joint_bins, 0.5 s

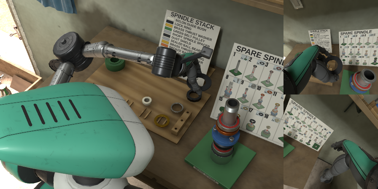R joints 106 75 -50 96 -96 101 -163, 467 -406 405, 2 0 -100, 100 3 2, 96, tips 15 -12 123, 21 106 124, 4 106 125, -13 107 122, -28 104 102. L joints 110 26 -73 112 63 -103 118, 490 -13 320, 24 -36 -90, -85 -52 -2, 45, tips 15 -6 125, 15 -87 125, 6 -45 63, -10 -43 56, -22 -42 51. Torso joints 226. Base. Camera -149 -341 1050, 51 44 -74, 61 -79 -5

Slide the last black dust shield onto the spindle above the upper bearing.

126 129 127 129 128 126 128 255 128 128 128 128 128 128 128 128 128 128 128 128 128 128 128 130 77 124 84 124 149 109 78 128 128 128 128 128 128 128 128 128 128 128 128 128 128 128 130 128 128 128
